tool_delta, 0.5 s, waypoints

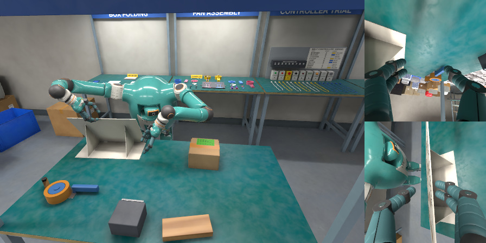R -511 482 1010, 53 76 38, -6 48 -87, 39, tips 0 -28 145, 12 28 147, -12 28 147. L -211 594 861, -58 82 -5, 22 9 -97, 77, tips 0 48 146, 12 -47 147, -12 -46 147. Base. Camera 765, -1 46 89, 100 1 0

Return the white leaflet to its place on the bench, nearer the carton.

R500500466500500500501t500499500i500500500m500500500 L500500500500500500499t500500500m500500500 B500500500
